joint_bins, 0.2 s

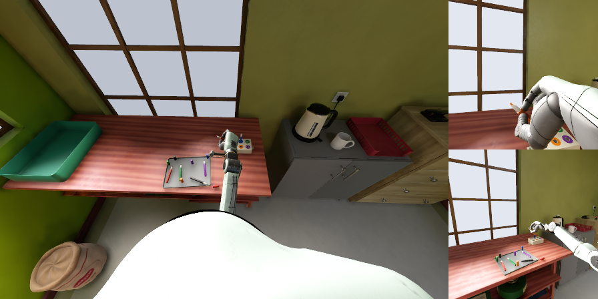R joints 25 3 106 18 -34 21, 681 -193 982, 74 18 -64, 58 -67 47, 0, tips 22 42 129, 25 68 131, 8 53 78, -14 50 69. Torso joints 676. Camera 102 -23 1650, 59 -19 -79, -30 -95 0

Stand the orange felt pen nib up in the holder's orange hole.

127 128 121 95 144 179 0 128 128 128 128 128 128 128 128 128 128 128 128 128
